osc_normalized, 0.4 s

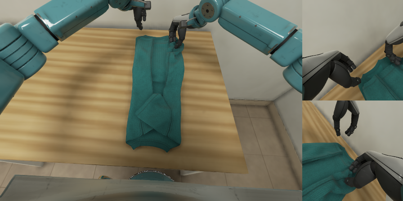R 679 -71 889, -2 14 -99, 93 38 4, 27, tips 15 26 124, 21 67 125, 4 68 125. L 726 68 944, 19 -14 -97, -97 11 -20, 30, tips 15 -24 125, 21 -69 125, 4 -69 125. Base. Camera 168 3 1267, 51 2 -86, 5 -100 0

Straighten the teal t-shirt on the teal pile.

[-0.002, 0.000, -0.011, 0.000, 0.000, 0.000, 0.74, 0.011, 0.092, -0.025, 0.000, -0.054, -0.016, -0.005, -0.031, -0.013, 0.000, 0.000, 0.000, 0.000, 0.000, 0.000, 0.37, 0.000, 0.000, 0.000, 0.000, 0.000, 0.000, 0.000, 0.000, 0.000, 0.000, 0.000, 0.000]
